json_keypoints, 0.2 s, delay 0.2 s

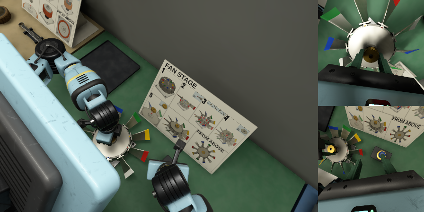R 432 -107 1091, 32 32 -89, 71 -71 0, 56. L 355 110 970, -1 0 -100, 78 63 -1, 40. Base. Camera 262 -185 1828, 34 30 -89, 78 -62 9
{"right": {"points": [394.1, -146.0, 1197.9, 405.3, -80.7, 1091.0, 458.9, -134.0, 1090.8]}, "left": {"points": [355.4, 110.5, 1089.9, 378.0, 129.3, 969.7, 331.0, 91.4, 970.1]}, "base": [0.0, 0.0, 0.000]}

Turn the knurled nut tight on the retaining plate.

{"right": {"points": [393.8, -146.0, 1198.4, 405.1, -80.7, 1091.5, 458.6, -133.9, 1091.3]}, "left": {"points": [354.8, 111.5, 1089.8, 378.3, 115.1, 969.5, 328.6, 105.0, 970.2]}, "base": [0.0, 0.1, 0.000]}
